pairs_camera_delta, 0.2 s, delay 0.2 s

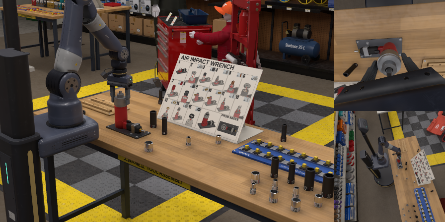R -212 -47 2267, 0 95 32, -87 -16 47, 67. Base. Camera 833, 0 -95 -33

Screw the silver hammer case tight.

position x=+0 y=-1 z=-1 rotation rx=+0.0 ry=-16.3 rz=-5.1 | base forward=+0 left=+0 turn_left=+0.0
